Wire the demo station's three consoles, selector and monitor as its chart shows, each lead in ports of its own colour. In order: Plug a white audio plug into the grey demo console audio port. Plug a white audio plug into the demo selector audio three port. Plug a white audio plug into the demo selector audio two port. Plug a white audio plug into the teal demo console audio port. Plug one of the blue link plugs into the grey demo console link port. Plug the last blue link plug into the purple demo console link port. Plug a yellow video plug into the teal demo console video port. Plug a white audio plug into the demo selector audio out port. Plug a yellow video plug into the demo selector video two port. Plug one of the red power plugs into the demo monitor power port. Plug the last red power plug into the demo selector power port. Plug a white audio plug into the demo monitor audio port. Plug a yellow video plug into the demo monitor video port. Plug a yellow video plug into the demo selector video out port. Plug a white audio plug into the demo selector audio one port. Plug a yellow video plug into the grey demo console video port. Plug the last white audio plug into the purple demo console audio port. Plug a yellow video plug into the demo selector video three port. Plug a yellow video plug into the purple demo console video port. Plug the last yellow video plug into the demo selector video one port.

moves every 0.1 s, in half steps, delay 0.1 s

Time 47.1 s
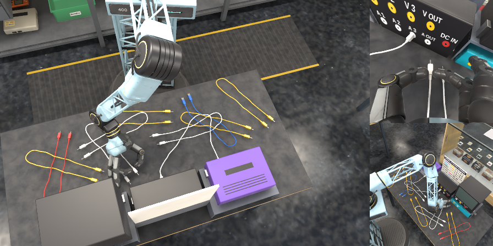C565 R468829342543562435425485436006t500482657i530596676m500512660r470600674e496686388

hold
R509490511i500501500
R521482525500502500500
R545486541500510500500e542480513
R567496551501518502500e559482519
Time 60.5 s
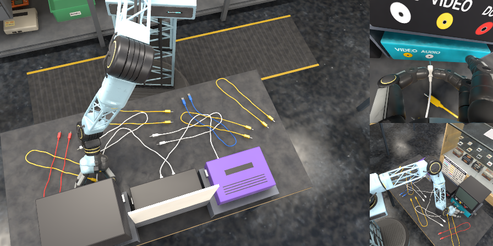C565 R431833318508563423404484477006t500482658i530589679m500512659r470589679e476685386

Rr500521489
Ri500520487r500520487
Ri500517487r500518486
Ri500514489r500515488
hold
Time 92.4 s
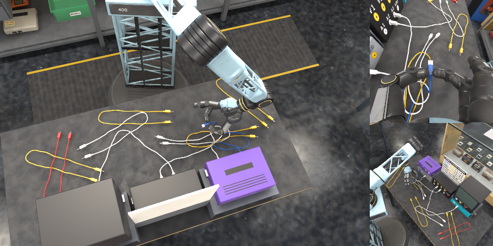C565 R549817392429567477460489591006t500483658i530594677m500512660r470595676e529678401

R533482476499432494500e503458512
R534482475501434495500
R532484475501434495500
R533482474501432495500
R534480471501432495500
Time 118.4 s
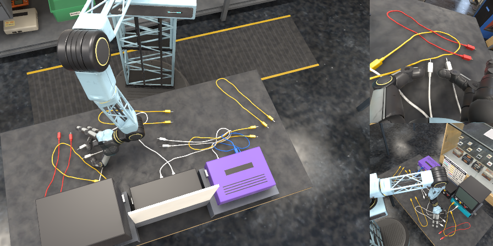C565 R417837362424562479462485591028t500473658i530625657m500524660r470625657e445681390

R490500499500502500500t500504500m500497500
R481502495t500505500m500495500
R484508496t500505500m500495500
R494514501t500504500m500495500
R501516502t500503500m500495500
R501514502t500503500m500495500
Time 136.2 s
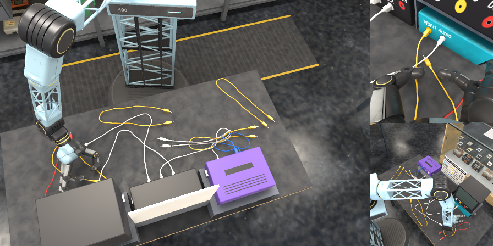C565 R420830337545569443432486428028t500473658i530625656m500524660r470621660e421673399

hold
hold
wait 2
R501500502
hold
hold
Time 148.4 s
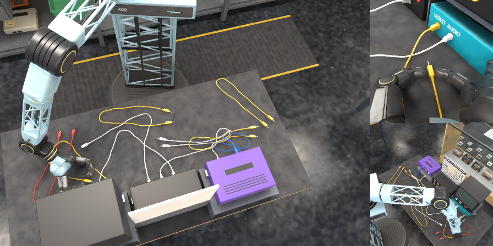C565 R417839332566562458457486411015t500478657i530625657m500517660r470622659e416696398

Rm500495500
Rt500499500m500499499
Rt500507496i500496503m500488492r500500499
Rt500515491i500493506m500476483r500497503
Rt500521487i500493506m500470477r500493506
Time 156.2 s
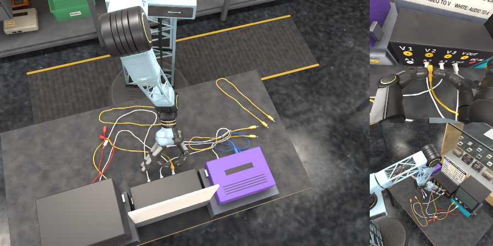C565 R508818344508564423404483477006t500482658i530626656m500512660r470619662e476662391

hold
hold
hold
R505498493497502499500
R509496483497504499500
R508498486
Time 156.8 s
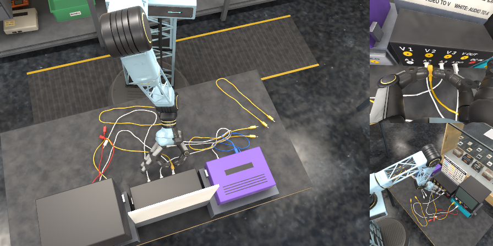C565 R508818343507563423404484477006t500482658i530626656m500512660r470619662e476662391

R504500491
R501504495
R503508494
R503506494
R502502492
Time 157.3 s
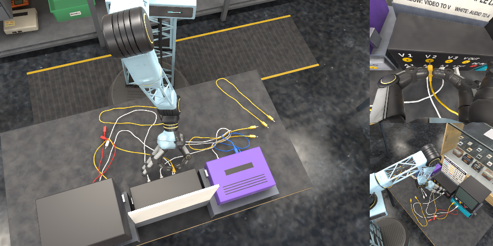C565 R510819340507563422404484478006t500482658i530626656m500512660r470619662e477663391

R503500489
R503500489
R504500491
hold
hold
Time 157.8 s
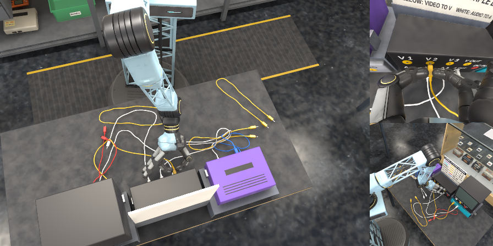C565 R510819338507563422404484478006t500482657i530626656m500512660r470619662e478663391

hold
hold
R500502493
R503504489
R503504485
R505504481
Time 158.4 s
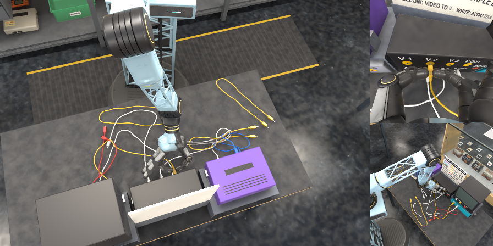C565 R511819338507563423404484478006t500483657i530626656m500512660r470619662e478663391

R505502481
R505502481
hold
R502504487
R500502496
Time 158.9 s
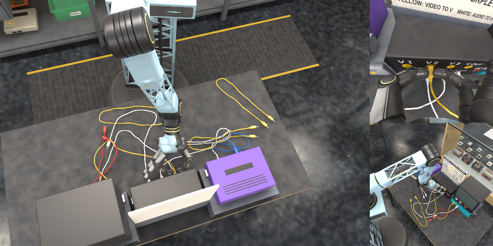C565 R511819336507563423404484478006t500483656i530626656m500512660r470619662e478663391

R498502501
R498500504
R496500505
hold
R498502504
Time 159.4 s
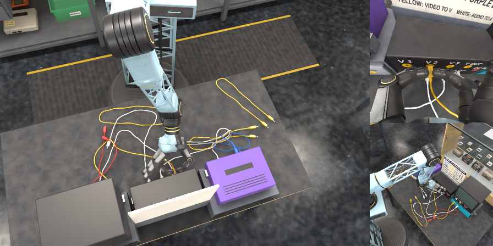C565 R511818337507563422404484478006t500483657i530626656m500512660r470619662e478662391

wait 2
Rt500506497m500492497
R498500504499502498500t500499500m500499500r500501500
Rm500501500
R500502504500500500500
R500502504t500499499m500501499r500499501
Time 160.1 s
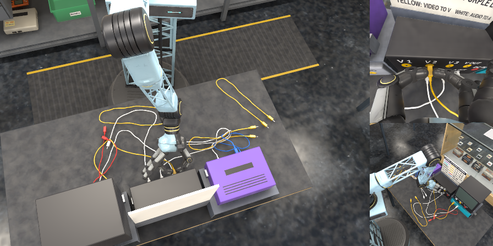C565 R510818337506562422403484479008t500481658i530626656m500513661r470619662e477663391

R499498505m500501499r500501500
R497488515500498500500t500495499m500505499e502490503
R493478527500492500500t500491500i500499501m500510499r500502498
R475470540498476501500m500510500r500504497
R454470548498462501500t500495501
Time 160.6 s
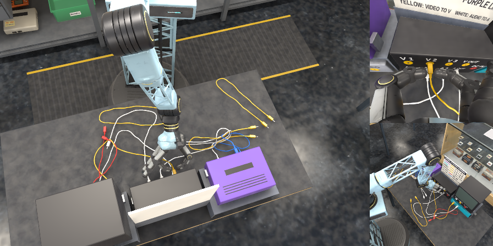C565 R510816340508563423404484477018t500477657i530626656m500518660r470619662e477660392

R445482544499456498500t500499501r500505496
R445494532501456497500r500503497
R448500526501456497500
R449500523499456498500r500502498e401500516
R450500522499456498500r500504496e411504517
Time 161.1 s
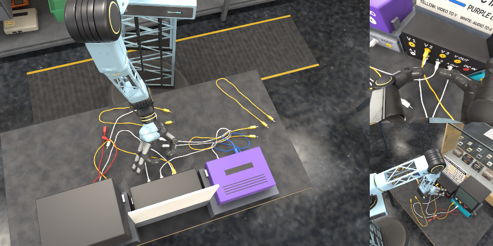C565 R498812350535563431419483444029t500473658i530625657m500525660r470622660e453654395

R454502520501458497500
R457502518501458497500
R458502515500458500500
R458502515500460500500e467506508
R460502514500458500500e512508493
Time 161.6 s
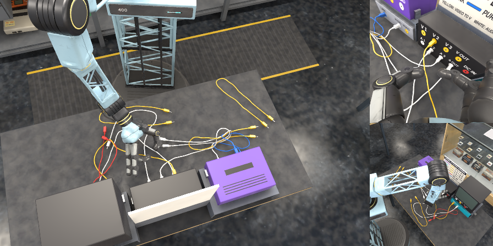C565 R487812356559563449446484418028t500473658i530625657m500525660r470622660e433654401

R460504514500454500500e542514480
R456506516502452499500e560524472
R454504520502446499500e570536466
R450504522500438500500e558546468
R446504522500434500500e539554472
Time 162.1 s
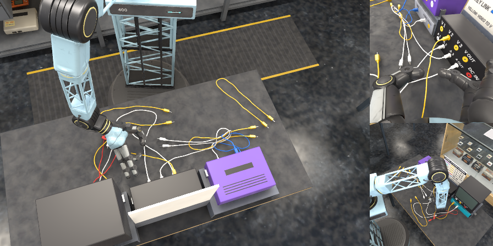C565 R476812361575562478485484403028t500473658i530625657m500525660r470622660e442656397

R441506523502432499500e535562473
R444506523502432499500
R449504523503432501500
R449504523501432502500
R445504525500432500500
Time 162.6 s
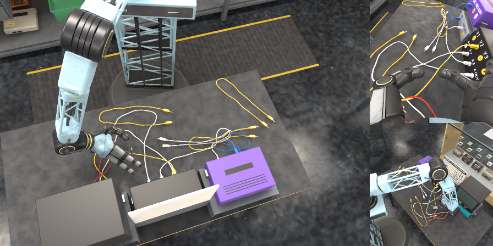C565 R461813368574562525544484411028t500473658i530625657m500525660r470622660e451668391

R446506527502432499500
R443506529503432501500
R441506530501432502500e552550486
R436506533501430502500e582554487
R433508537501432502500e608568486
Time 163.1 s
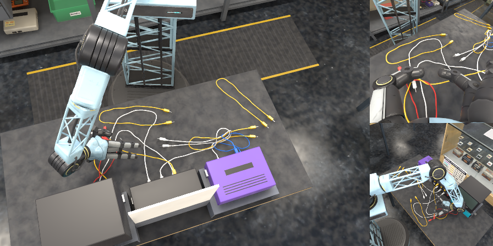C565 R445814375546562563587484453028t500473658i530625657m500525660r470622660e460679388

R433514539501438502500e613574492
R441522534501450502500e593574497
R459532524501466502500e563578498
R478532513501482502500e540564497
Re520542498
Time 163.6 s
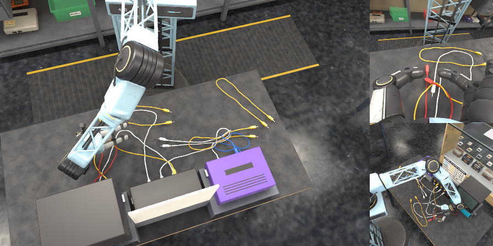C565 R428817384512562577599484497028t500473658i530625657m500525660r470622660e483693386

hold
hold
R501502502
hold
hold
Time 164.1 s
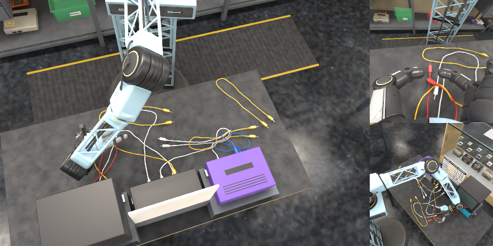C565 R427820385509562578599485500028t500473658i530625657m500525660r470622660e486697386

R501502502
hold
hold
hold
R506522515478502499500
R511546526458504499500
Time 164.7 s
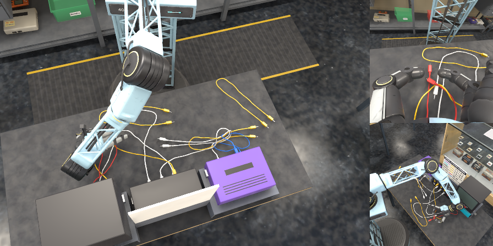C565 R428820384509562578599485500028t500473658i530625657m500525660r470622660e486697386

R509552532454504501500
R506548526462504502500
R505540516475502501500
R502532511
R501518506
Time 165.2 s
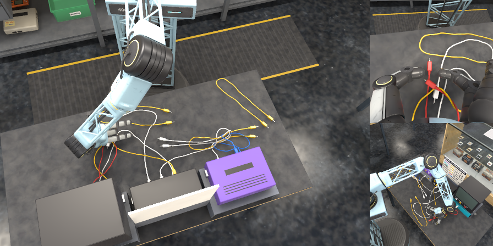C565 R430833390511583554599486502028t500473658i530625657m500525660r470622660e488686387

R501508502500500500500
hold
hold
R500504500521496500500e497554495
R501508497539492500500
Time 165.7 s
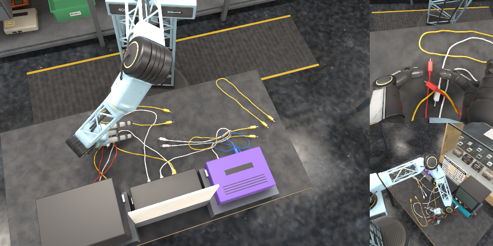C565 R430835390511584554599486502028t500473658i530625657m500525660r470622660e488687387

R501514495545492502500
R502512496539494500500
R500506500523496500500
hold
hold
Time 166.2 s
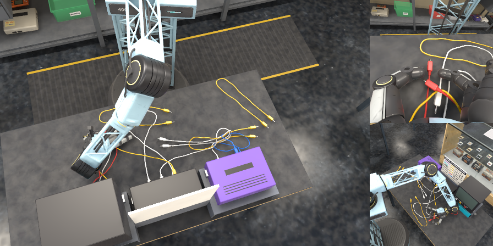C565 R430837389507563577599485503028t500473658i530625657m500525660r470622660e487708386

hold
hold
R500502516500498500500t500502500m500498500r500503497e510520501
R502502527t500505500m500495500e529524506
R500508521500498500500m500495500
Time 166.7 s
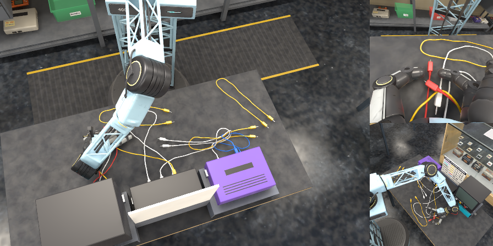C565 R430837390507562578599485504028t500473658i530625657m500525660r470622660e489709386

R500514507500498500500t500504500m500495500
R498518504t500503500m500495500
R499514503t500503500m500495500
R501514502t500503500m500495500
Rt500504500m500495500
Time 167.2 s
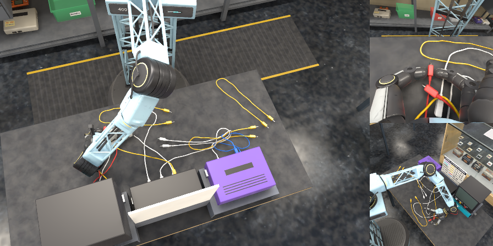C565 R430838393505562578599485505015t500479658i530625657m500517660r470623659e492712387

Rm500495500
Rt500504501m500499500
Rt500504498i500499502m500492496r500501499
Rt500512494i500495505m500480487r500498502
R505512501t500519488i500493506m500469477r500494505
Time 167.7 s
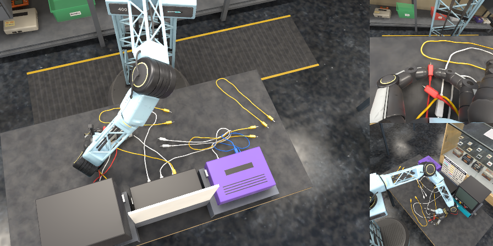C565 R430839392505563578599485505009t500481658i530625656m500514661r470623658e492712387

R505510501t500521487i500491507m500467475r500490508
R505504501i500492507
R504494502t500522487i500492506r500493506
R501480502i500492505r500492506
R499468503t500522486i500492505m500467475r500492506
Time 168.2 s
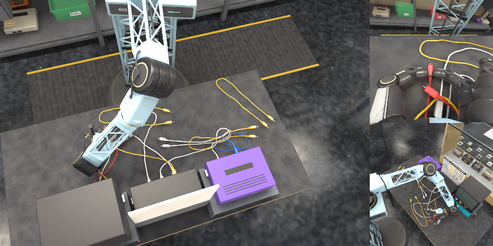C565 R431838392506563578599484505006t500482657i530614666m500511660r470620661e492711387

R499462503t500521487i500492505m500468476r500492506
R498464501t500518490i500492505m500472481r500492505
R499478503t500514492i500492505m500476485r500492505
R501492502t500511494i500491504m500481489r500492505
Ri500495502m500482489r500492504
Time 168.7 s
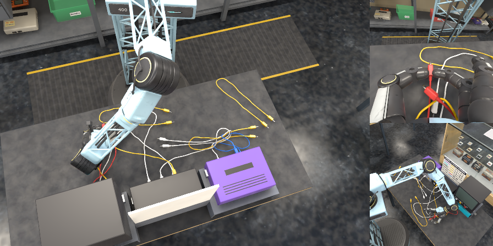C565 R430830392506563578599485505006t500483658i530601674m500512660r470607671e494705387

Rr500494503
R499502503t500511494i500497501m500482489r500497501
Rr500497501
hold
Ri500500499r500496501
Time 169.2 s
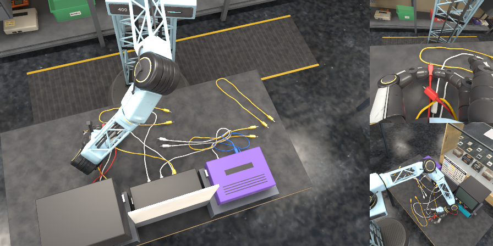C565 R430830392506562578599485505006t500482658i530594677m500512660r470599675e494705387

hold
R499500503
R486498499500502500500
R466496497500504500500
R439496494500520500500
R419498492500538500500
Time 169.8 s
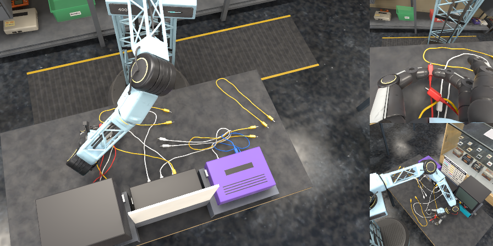C565 R426829392508562578599485502006t500482658i530594676m500512660r470595676e491705387

R408498489500550500500t500513493i500500501m500479487
R412498489499556498500t500515491m500476484e349536503
R422494481499562498500t500517489m500472481
R429492470499566498500t500519488m500470478
R445488458497570499500t500521486m500467475
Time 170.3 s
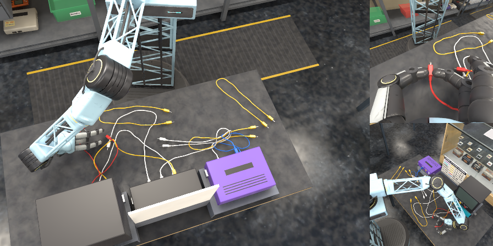C565 R405828386543562565588485455006t500483658i530594676m500512660r470595676e457711386

R474482448497570499500t500522485m500466473
R498478441499570498500
R507480440499572498500
R509480444499572498500
R510478446498572501500
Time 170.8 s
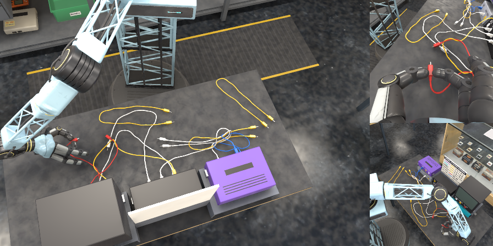C565 R401823371574562527545485412006t500483658i530594677m500512660r470595676e433708391

R513480444498572501500
R513480444497572499500
R513480444497572499500
R514478445500572500500
R518478443500570500500
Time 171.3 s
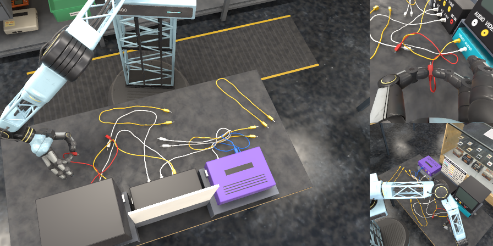C565 R404818354575562477482485403006t500483658i530594677m500512660r470595676e430693393

R519480441498570501500
R518480436498570501500
R521476432498570501500
R525476428501570502500
R526478422501570502500
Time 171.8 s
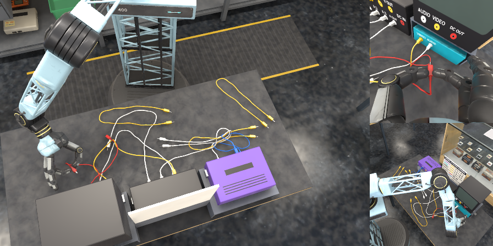C565 R408812336546562436428484432006t500483658i530594677m500512660r470595676e438674393

R527482424501564502500e582460494
R527490431501552502500
R524498442499536503500
R518504455499520503500
R512504470498510501500
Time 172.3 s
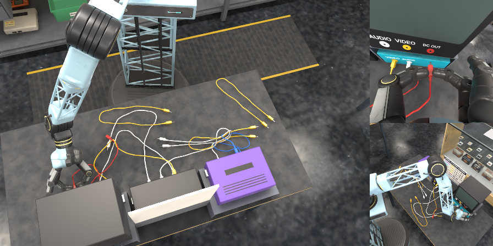C565 R413809317513562423406484471006t500483658i530594677m500512660r470595676e454664392

Rt500521486m500467475r500499501
Rt500518489i500497501m500471480r500496502
Rt500515491i500493502m500476484r500493503
Rt500512494m500481489
Rt500511494i500516492r500515493
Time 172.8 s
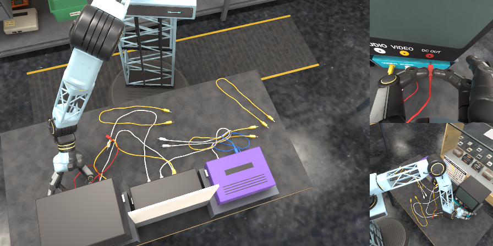C565 R414809314511562422405484473006t500483658i530590678m500512660r470590678e457664391

Ri500521489r500521489
Ri500521489r500521489
Ri500520487r500520487
Rr500516488
Ri500512490r500513489
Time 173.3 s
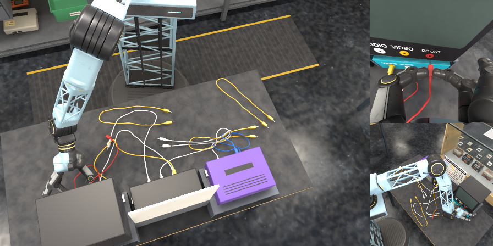C565 R414809314511562422405483473006t500482658i530616664m500512661r470617664e457664391

Ri500508493
Rr500507494
hold
hold
R505500493497500499500
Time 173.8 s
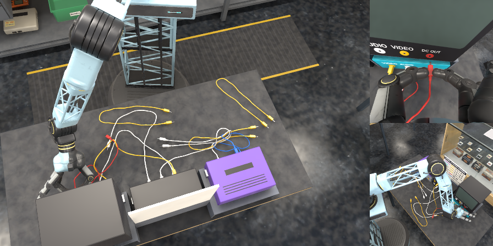C565 R414809314511562422405484473006t500482658i530627655m500512661r470625657e457664391

R509498483495500499500
R509500483495500499500
R504502491
R502504496
R502504496e509514495
